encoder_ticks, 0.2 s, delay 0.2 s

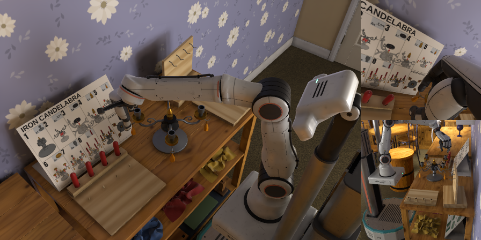R joints -26 8 95 -52 67 44, 631 184 221, -2 -2 -100, 92 -39 -1, 23, tips 22 35 176, 22 98 178, 9 62 105, -14 57 94, -31 55 84. Torso joints 381. Base. Camera -103 727 1154, 44 -53 -72, -76 -65 1
1747,2137,3128,1458,2812,2547,23,22,35,176,22,98,178,9,62,105,-14,57,94,-31,55,84,381,0,0,2048

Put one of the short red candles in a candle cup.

1742,2196,3155,1516,2639,2550,21,22,36,177,21,95,177,9,62,105,-14,57,93,-30,55,84,381,0,0,2048
